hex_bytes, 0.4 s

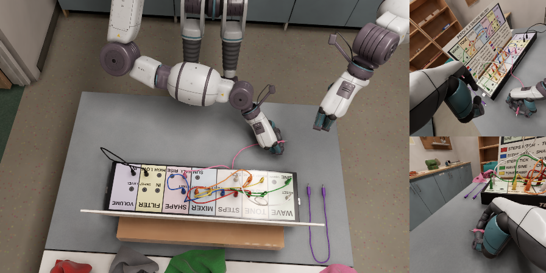R 314 1194 542, 61 79 2, 6 -2 -100, 0, tips 25 42 133, 27 68 135, 9 54 87. L 365 901 489, 0 100 -1, 48 0 87, 7, tips 24 -39 133, 26 -78 135, 9 -54 93. Base. Camera 1194, 2 90 43, 100 -3 0

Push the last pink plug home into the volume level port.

8B2804717800800800FFF7FD7D08107F68208128018027CE800800800800800800F09800800800800800800800800800800800800
